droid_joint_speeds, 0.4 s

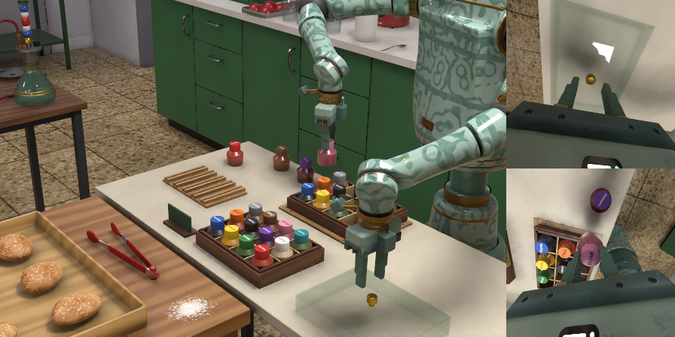R joints 86 36 -111 116 98 -84 -30, 364 -141 149, 0 -1 -100, -67 -75 1, 33. L joints 71 49 -87 56 110 -83 -39, 524 452 111, 0 -1 -100, -94 -34 0, 43. Torso joints 424. Base. Camera 1131 1586 916, -28 -87 -41, -95 31 0

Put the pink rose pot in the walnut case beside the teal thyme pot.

[-0.04, -0.70, 0.00, -0.11, 0.02, -0.08, 0.63, 0.79, 0.00, 0.00, 0.00, 0.00, 0.00, 0.00, 0.00, 0.61, 0.000, 0.000, 0.000, 0.000]
